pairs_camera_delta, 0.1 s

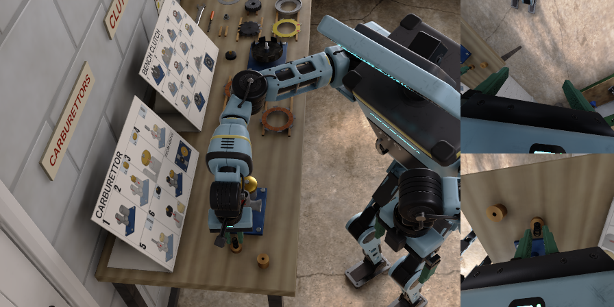R 12 232 1400, 11 62 78, -99 5 10, 22. L 340 200 1020, 11 62 77, 54 62 -57, 110. Base. Camera 1286, -11 -62 -77

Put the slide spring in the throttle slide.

R: position x=+0 y=+0 z=+0 rotation rx=-0.1 ry=+0.0 rz=+0.0 grip=-22
